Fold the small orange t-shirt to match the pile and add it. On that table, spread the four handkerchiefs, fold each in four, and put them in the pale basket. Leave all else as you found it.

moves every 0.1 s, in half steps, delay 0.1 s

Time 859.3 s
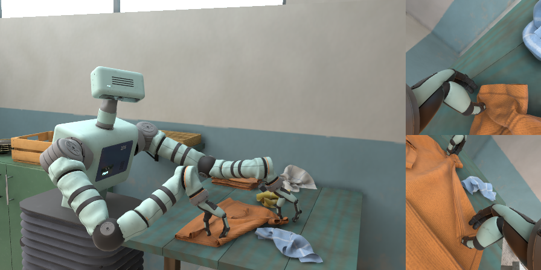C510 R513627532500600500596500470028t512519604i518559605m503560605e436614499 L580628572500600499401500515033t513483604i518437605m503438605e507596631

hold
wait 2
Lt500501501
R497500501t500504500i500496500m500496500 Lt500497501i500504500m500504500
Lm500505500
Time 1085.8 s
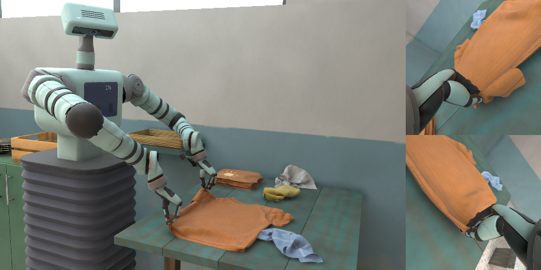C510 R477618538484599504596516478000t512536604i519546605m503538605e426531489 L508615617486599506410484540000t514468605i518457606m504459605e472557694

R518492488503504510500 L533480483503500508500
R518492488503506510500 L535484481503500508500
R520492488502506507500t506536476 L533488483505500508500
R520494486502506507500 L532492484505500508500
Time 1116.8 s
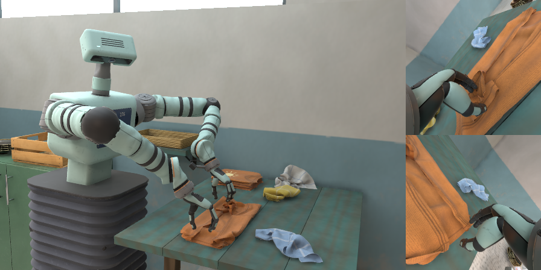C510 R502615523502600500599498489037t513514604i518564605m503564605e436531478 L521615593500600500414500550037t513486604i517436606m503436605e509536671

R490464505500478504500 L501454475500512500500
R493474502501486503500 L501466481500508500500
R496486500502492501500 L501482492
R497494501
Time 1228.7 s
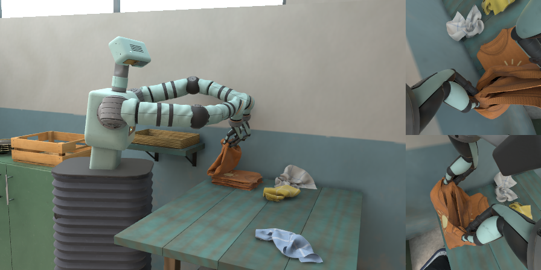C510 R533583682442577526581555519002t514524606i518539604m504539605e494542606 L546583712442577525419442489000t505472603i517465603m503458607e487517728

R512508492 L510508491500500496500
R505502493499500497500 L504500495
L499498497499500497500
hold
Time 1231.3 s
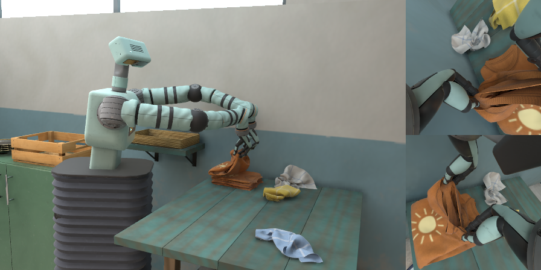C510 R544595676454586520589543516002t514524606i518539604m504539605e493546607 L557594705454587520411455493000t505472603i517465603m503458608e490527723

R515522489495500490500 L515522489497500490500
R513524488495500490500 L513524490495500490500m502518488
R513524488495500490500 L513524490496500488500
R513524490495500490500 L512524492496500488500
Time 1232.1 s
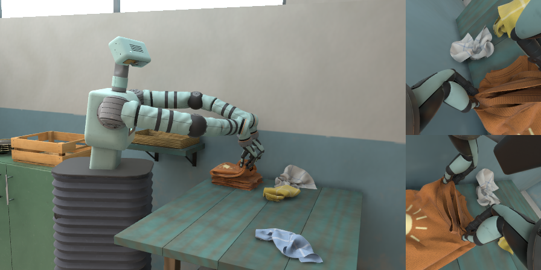C510 R552607672467593514594531513002t515525606i518540605m504540605e492551609 L565607701467593514405468495000t505471603i517465603m503458608e491536720

R505520491497500492500 L507520494497502492500
R505520491497500492500 L505520493497502492500
R507518492497500492500 L505518493497500492500
R505516493498500493500 L504516495497500492500
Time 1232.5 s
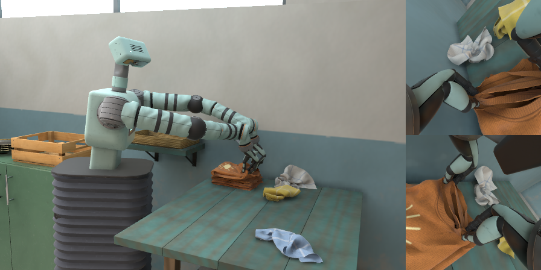C510 R555613670473595512596526512002t515525606i518540605m504540605e492554609 L567612699472595512404473497000t505471603i517465603m503457608e491540719

R501514496498500495500 L501512496498500493500
R500510496498500495500 L500508496e497512486
L499502497499500497500e499508487
L496498499
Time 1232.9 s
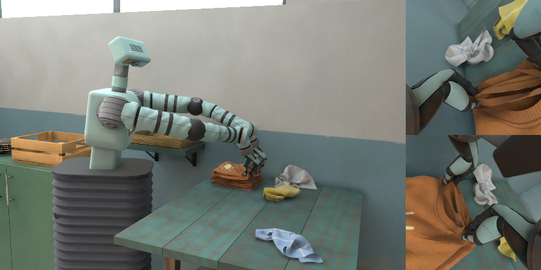C510 R556615670476597511597522512002t515525605i518540605m504540605e491555610 L569615699476596511403476497000t505471603i517465603m503457608e491541718

hold
hold
hold
hold
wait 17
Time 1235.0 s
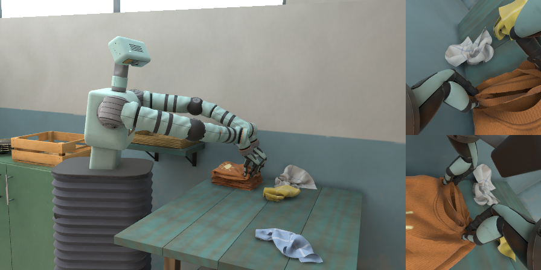C510 R556615670476597511597522512002t515526605i518541605m504540605e491555610 L569615699476597511403476497000t505471603i517465603m503457608e491541718

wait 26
Rt502537481i497480488m500492494 Lt511469485i498514491m501513491
Rt499517493i499499498m499507499 Lt509488496i500495500m500498496
Rt498495499i500517501m499517501 Lt508508501i501477503m500484498
Rt497488500i500520500m499518500 Lt508515502i500474502m500482499
Rt497485500i500519499m500517499 Lt506518502i500476500m500483499
Rt498487499i500511499m500509499 Lt502510501i500489500m500492500
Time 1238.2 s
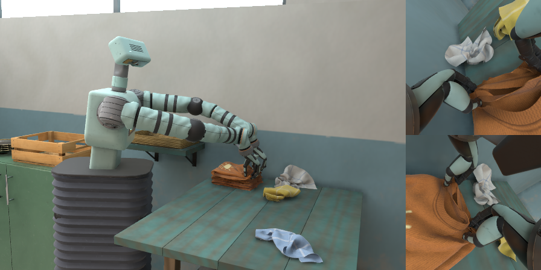C510 R556616670476597510597522512024t514521605i518558606m503557606e491555609 L569616699476597511403476497025t512479604i518442605m503441606e491541718

R496496499t499495500i500503500 Lt500503500i500497500
Rt500500501
Rt500502500 Lt499499500i500501500m500501500
Rt500502500i500499500 L496496500499500497500i500501500
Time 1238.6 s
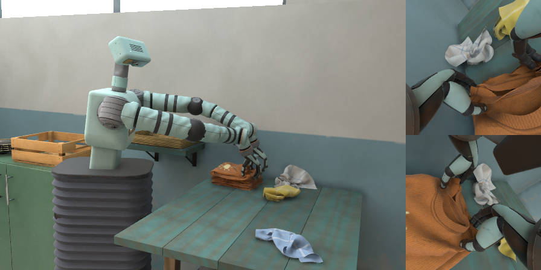C510 R556616670476597510597522512037t513514605i518564605m503564605e491555610 L569616699476597511403476497037t513485604i518436605m503436606e491541718

R498496499499500497500
R499496502498500495500 L497496501499500497500
L498496499500500496500
R498496499500500496500 L498496499498500495500
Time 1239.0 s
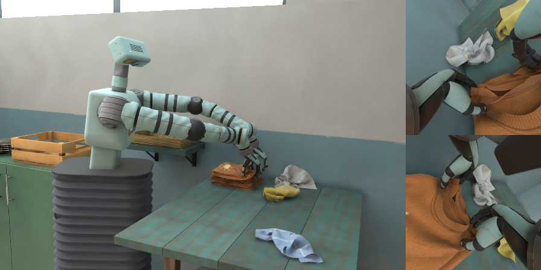C510 R556616670478597509597520512036t513515604i518564605m503564605e491555610 L569616699479597510402479497036t513485605i518437605m503437605e491540719

R501496498498500495500 L500496500498500495500
R503498499 L500498500
R503498499499500497500 L501498498497500497500
R501496496498500495500 L501496498498500495500
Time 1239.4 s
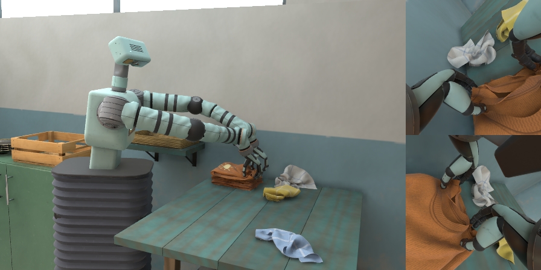C510 R558616670481598508598518511036t513515604i518563605m503564605e491555611 L570616699482598508402482497036t513485605i518437605m503437605e491540720

R501496496498500495500t500501500 L501496498500500496500
R503496497500500496500 L501496496500500496500
R503498497500500496500 L503496497498500495500
R504498495498500495500 L503496497
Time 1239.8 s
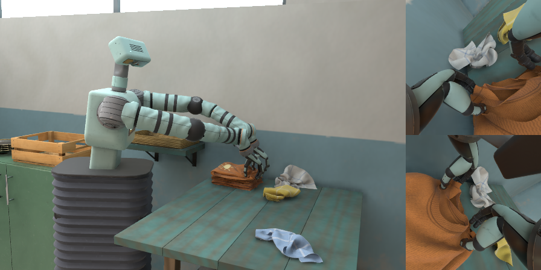C510 R559616670484599507598515511036t513515605i518563605m503564605e491555611 L572616698485599507401485498036t513485605i518437605m503437605e491540720

R504496495498500495500t500501500 L503496497498500495500
R504496495498500495500 L503496497498500495500
R505498493498500495500 L503496497498500495500
R507498494497500492500 L505498493497500492500
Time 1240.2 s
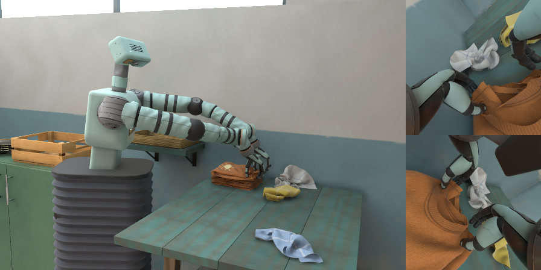C510 R561616669488599505599511511036t513515605i518563605m503564605e491555612 L574616698488599505401488498036t513485605i518437605m503437605e491541719

R509498493497500490500t500502500 L507498492495500490500
R510498491497500490500 L509498493497500490500
R511498489495500492500 L512498492497500490500
R513498490495500492500 L512498492495500492500
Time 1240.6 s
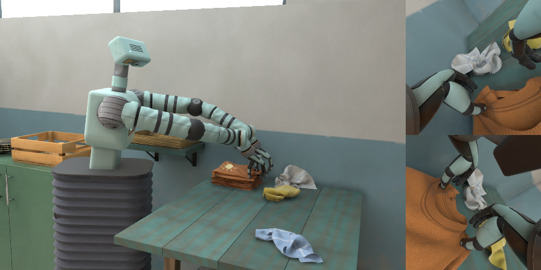C510 R564616667495600502599505511036t513515605i518563605m503564605e491555612 L577616696495600502400495498036t513485605i518437605m503437605e491543718

R510498491497500490500 L509498493495500492500
R508498490497500490500 L507496494497500490500
R504496489497500492500 L503492493497500490500
R502490490497500492500t498503499 L501486492497500492500
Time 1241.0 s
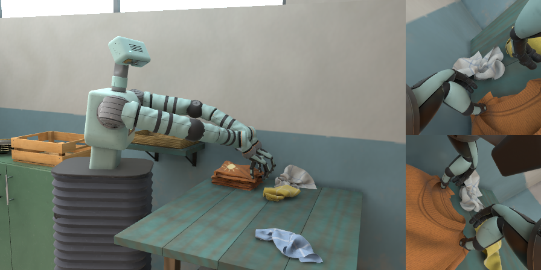C510 R567616666501600500599499511036t514515605i518563605m503564605e491555612 L580616695502600499400502498036t512485605i518437605m503437605e491544718

R498480489497500492500 L497478490498500495500
R494470487497500492500e509480478 L494470489498500495500
R492466486t500499500 L491466490498500495500
R489466483 L489466489
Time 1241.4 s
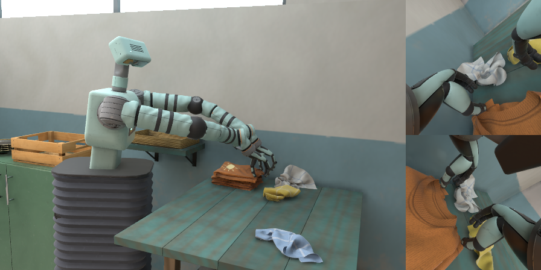C510 R567611663506600497599494511034t512517604i518563605m503564605e493551607 L580611692506600497400506498036t512485605i518437605m503437605e491538719

R486468480 L488468491
R483470478 L486470492e499470497
R480470475500500500500 L484468492e496466499
R477468470 L481466493e496470505
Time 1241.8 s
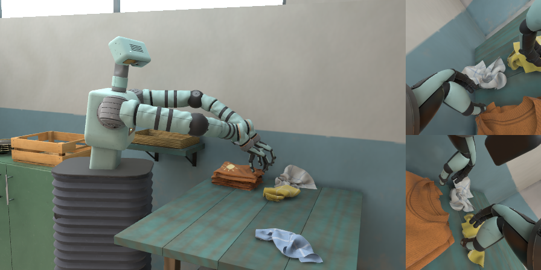C510 R564605658506600497599494511035t512516604i518563605m503564605e494547597 L578605691506600497400506498036t512485605i518437605m503437605e491530720

R474468466 L479466494e497472507
R472468468 L477468493e495472507
R475472471 L478472496e495476509
R479478477 L482478497e498490510
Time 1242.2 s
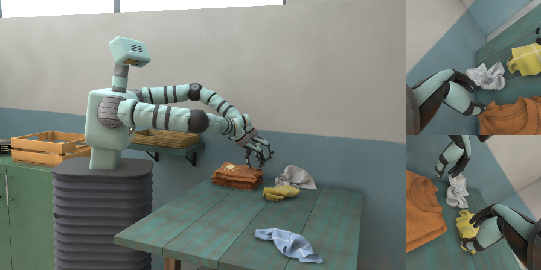C510 R559598651507600497599494511035t512516604i518563605m503564605e494543587 L574598689506600497400506498036t512485605i518437605m503437605e489522722

R486486486 L488486498e499500508
hold
hold
hold
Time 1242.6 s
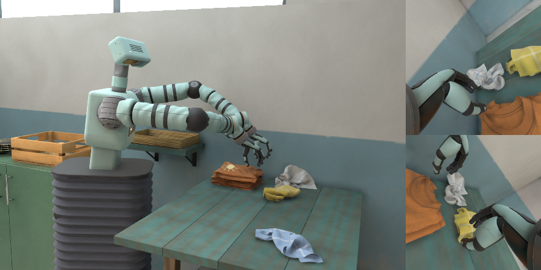C510 R558597650506600497599494511035t512516604i518563605m503564605e494542584 L573597689506600497400506498036t512485605i518437605m503437605e489521723

hold
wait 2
R496496500
hold
hold
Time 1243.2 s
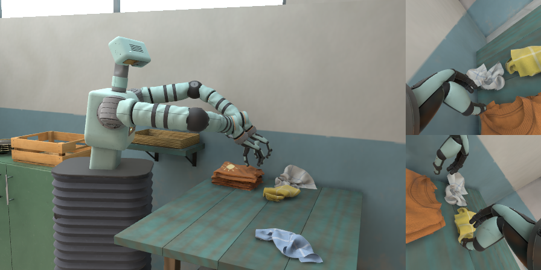C510 R557597650506600497599494511035t512516604i518563605m503564605e494541584 L573597689506600497400506498036t512485605i518437605m503437605e489521723

R491494507500492500500t501498500i500501500m500501500 L499488497501500498500
R485490516499486502500t501495500i500504500m500504500 L502480494
R477488525501478503500 L504470491
R472488534503472503500 L506464490503500499500
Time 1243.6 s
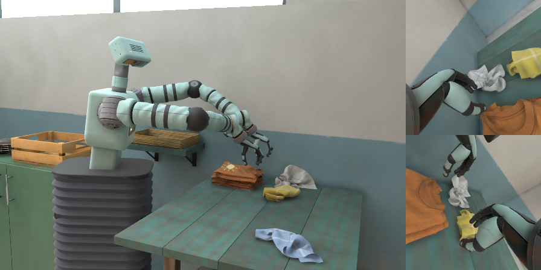C510 R555596653505600498598495521041t513513604i518566605m503567605e494541584 L574593688507600497400506498036t512485605i518437605m503437605e489520723

R470490538500470504500 L505464491
R471492540500470504500 L504468491
R473494543502468505500 L505472493502500501500
R474496546500468504500e501500520 L503476493
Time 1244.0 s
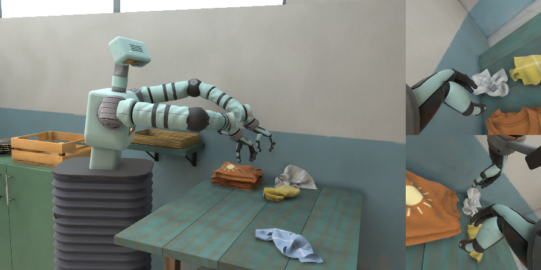C510 R548594663502600500590498544043t513511604i518567605m503568605e494542586 L576587686506600499400506498036t512485605i518437605m503437605e489519721

R474496546500470504500 L502480494501498498500
R472498549501472503500 L501484496
R471506557502472501500 L499488497
R472510566502470501500 L499488497
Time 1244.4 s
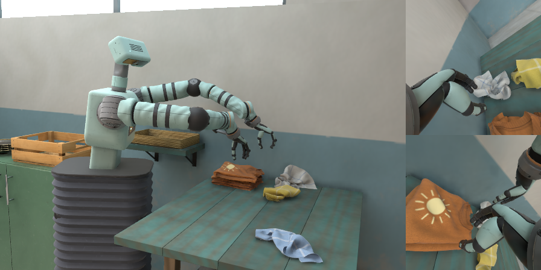C510 R543595674500600500577500563043t513511604i518567605m503568605e494542592 L577584685507600500400507497036t512485605i518437605m503437605e489518720

R472516571500470500500 L499490497
R474520573500472500500 L499492497
R475522565500472500500 L499492497
R478524556501472498500 L497492497
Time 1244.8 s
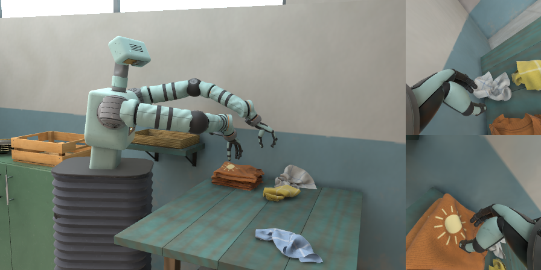C510 R538600690499600499561501579043t513511604i518567605m503568605e493547605 L578582685507600500400507497036t512485605i518437605m503437605e489518719

R485524539503474499500
R489522522502480501500 L496494499
R494520510501488498500
R494520504501496498500
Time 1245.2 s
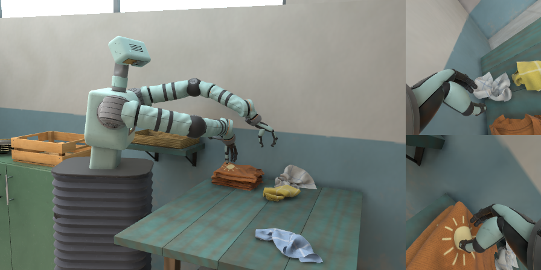C510 R536606696500600500548500588043t513511604i518567605m503568605e492552611 L578582684507600500400507497036t512485605i518437605m503437605e489518719

R495522502
R497522501
R496522500
R496522500
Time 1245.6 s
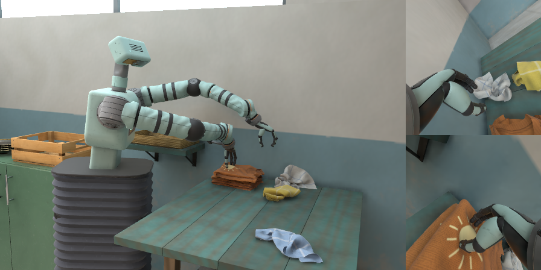C510 R535612697500600500548500588043t513511604i518567605m503568605e490556612 L578582684507600500400507497036t512485605i518437605m503437605e489518719

R496522500
R496522499
R496518499
R496514499
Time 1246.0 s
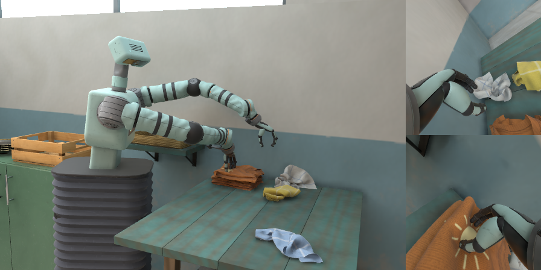C510 R535616697500600500548500588043t513511604i518567605m503567605e489558614 L578582684507600500400507497036t512485605i518437605m503437605e489518719

Rt500499501m500501501 L498498499502500501500
R498512499 L500500500
hold
Ri500501500
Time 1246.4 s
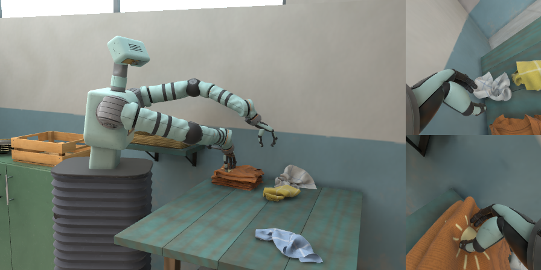C510 R535616698500600500548500588043t512511604i518567605m503567605e489559614 L578582684507600501400507497036t512485605i518437605m503437605e489518718

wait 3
Rm501502501
Ri500502500
L501498503
Rm500503501
Rt501499500i500502501
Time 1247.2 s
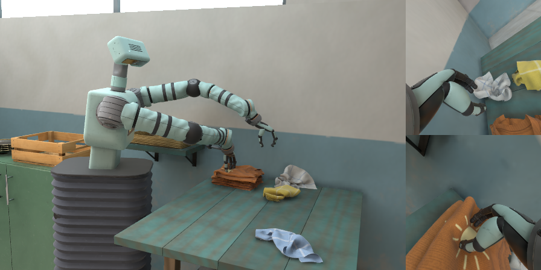C510 R535616698500600500548500588043t512511604i518567605m503567605e489559614 L578582684507600501400507497036t512485605i518437605m503437605e489519718

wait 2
R497502497
R497490497t501498501
R499474497
R497458497e509474493
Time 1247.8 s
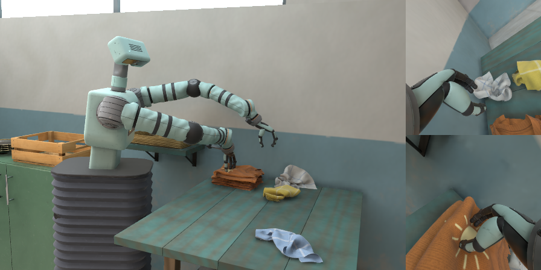C510 R535615697500600500548500588045t513511605i518568606m503569606e490557613 L578582685507600500400507497036t512485605i518437605m503437605e489519718

R495452496t501500500i500500499m500499500
R494456493t500505499i500498499m500498499
R495462492500506500500t500513498i500492499m500495499
R496466488500514500500t499501499i500499500m500499499
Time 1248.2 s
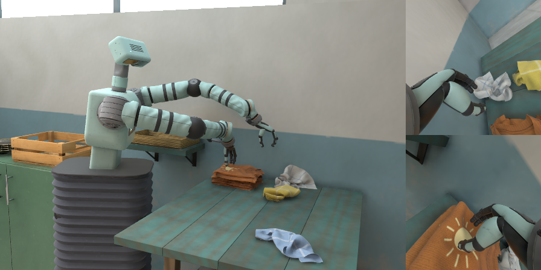C510 R535606696500600500549500587042t514513605i518567605m504568605e492551610 L578582685507600500400507497036t512485605i518437605m503437605e489518719

R494468476500520500500t499496500i500502500
R490472464500524500500
R487474450499526502500
R487472439499526502500
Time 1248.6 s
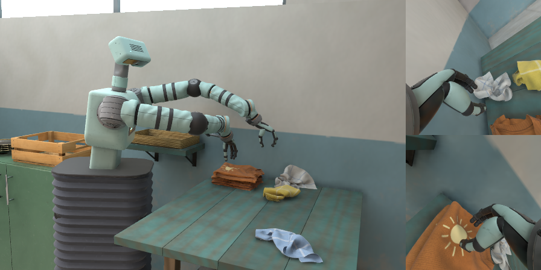C510 R534600690500600500562500578043t512512604i518567605m504567605e494546601 L578582685507600500400507497036t512485605i518437605m503437605e489518718

R486476426500526500500
R483480416500526500500
R481482407499526502500
R481484405499526502500e488474420
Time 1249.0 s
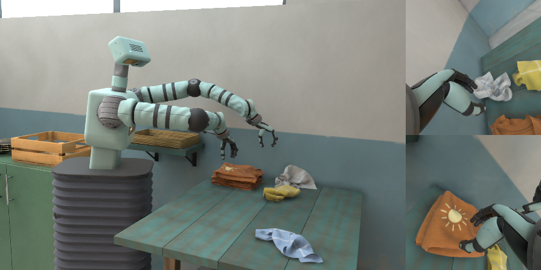C510 R531595674501600501577499564044t512511604i518568605m504568605e493541584 L578582685507600500400507497036t512485605i518437605m503437605e489518718

R482488420499520502500
R486492441497514501500
R493496467497508501500
hold
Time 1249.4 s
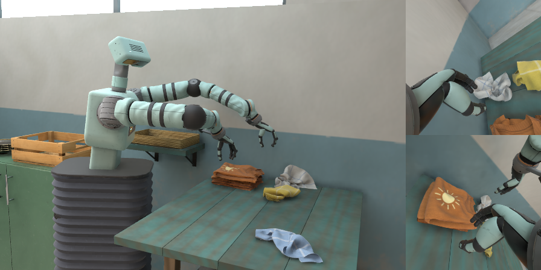C510 R528593658501600501585499552044t512511604i518568605m504568605e491538573 L578582684507600501400507497036t512485605i518437605m503437605e489518719

hold
hold
hold
hold
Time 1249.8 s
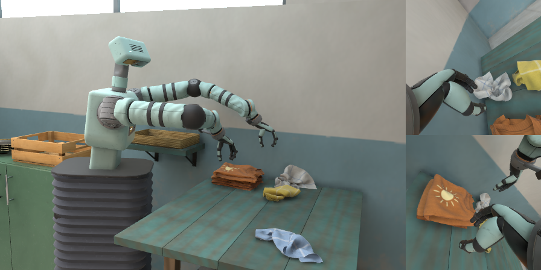C510 R528593657500600500585500552044t512511604i518568605m504568605e491538573 L578582684507600501400507497036t512485605i518437605m503437605e489518718

B501499496
B504495485
B508489471
B512483456
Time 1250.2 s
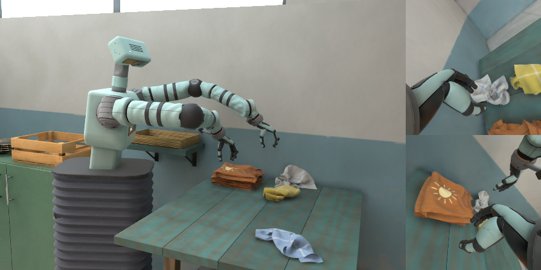C510 R529593650500600500588500548044t512511604i518568605m504568605e489538566 L581582675507600500400507502036t512485605i518437605m503437605e494519712

B514478444
B516475437
B517474433
B517474433
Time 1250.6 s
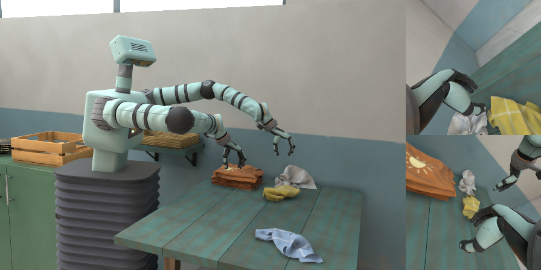C510 R534593613500600500595500530044t512511604i518568605m504568605e477538540 L589582628506600499402506521036t512485605i518437605m503437605e510518682

B516476437
B514479445
B511483456
B508489471
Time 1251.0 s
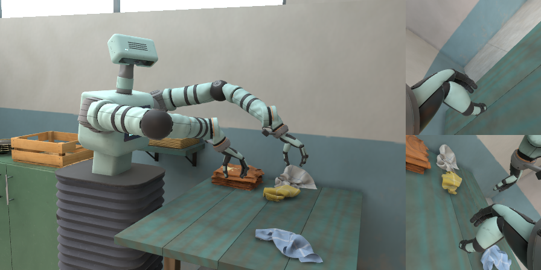C510 R531593582500600501599500514044t512511604i518568605m504568605e463537519 L588582586506600498407507537036t512485605i518437605m503437605e519518654

B504495486
hold
hold
hold
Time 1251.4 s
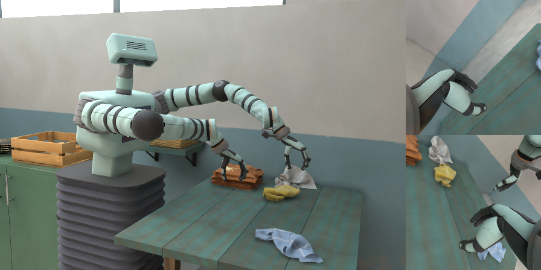C510 R530593578500600500599500511044t512511604i518568605m504568605e461537517 L587582582506600498408507540036t512485605i518437605m503437605e520518650

hold
hold
hold
hold
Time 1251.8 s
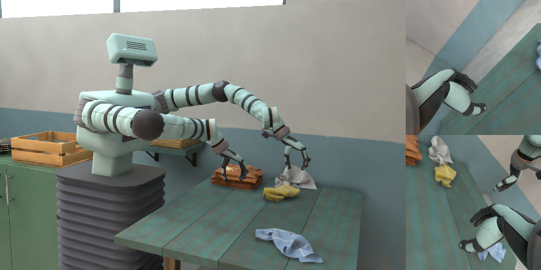C510 R530593578500600500599500511044t512511604i518568605m504568605e461538517 L587582581506600498408507540036t512485605i518437605m503437605e520518650

hold
R493496497500502500500t500501500i500499500 L496502520500506500500t500495500i500504500m500504500
R485498488500504500500t501507500i500496500m500499500 L497510535501514503500t501494499i500503500m500502499
R480498479500506500500t500502500i500498500 L497518552503522503500t501482496i500511498m500506498
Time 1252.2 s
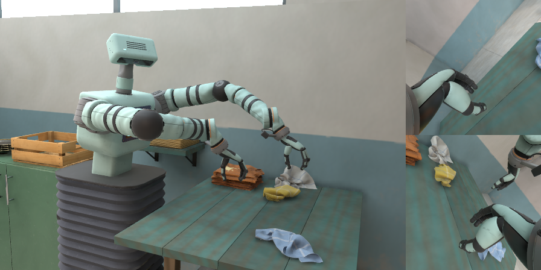C510 R528593577500600500600500510041t513513604i518566605m504567605e460537516 L587583585505600498410506544030t513481604i518439605m503439605e521518654

R475498475500508500500t500506499i500497500m500498500 L496526565502528505500t500498500i500501500m500501500
R472498474500508500500t500498500i500500501 L495528569502530505500t501490497i500507498m500505499
R470498471499508502500 L495530567502530505500t499507502i500497501m500500501
R469496469497506501500i500501500 L495532562502530505500m500499501
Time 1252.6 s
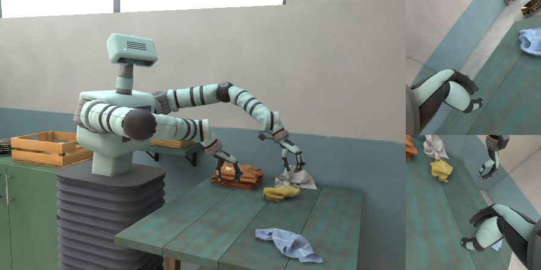C510 R523593570500600500600500504038t513514604i518565606m504566605e454537510 L586590599502600499422502563016t513473603i518445604m503443604e525522670

R467496468498504499500t500499500 L495534558501530503500
R467498468500504500500 L492536555499528502500
R467498468 L492538553499528502500
R466496467 L493540551500528500500
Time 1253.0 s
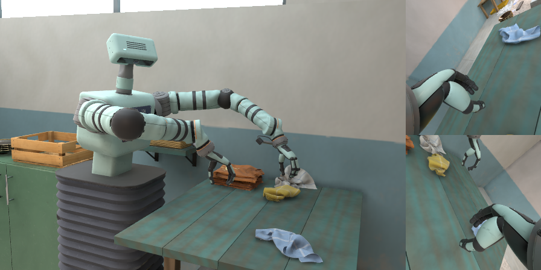C510 R516593563501600500600499501039t513513604i518566605m504566605e446536505 L585599612500600499439500579026t512480605i518442605m503441605e526531684

R464496467 L492542548500528500500
R462498466 L491542544500530500500
R464498467 L492542542500528500500
R470498471 L492536531500522500500e496536509
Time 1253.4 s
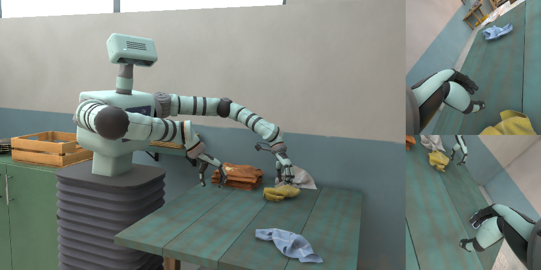C510 R508593555501600500600499501039t513513604i518566605m504566605e436534499 L584609622500600500457500590026t512480605i518442605m503441605e525542691

R478498481 L494524521500516500500
L496512511
R496496499 L497500503500502500500
hold
